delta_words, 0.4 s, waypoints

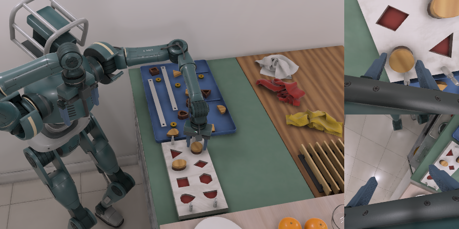R -283 797 874, 0 100 0, 61 0 79, 110. L 111 1182 1081, 0 100 0, -97 0 26, 61. Base. Camera 1239, 0 68 73, 100 0 0

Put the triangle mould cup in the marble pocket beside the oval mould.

R right 0 L right 5 up 52 away 31 cw 1
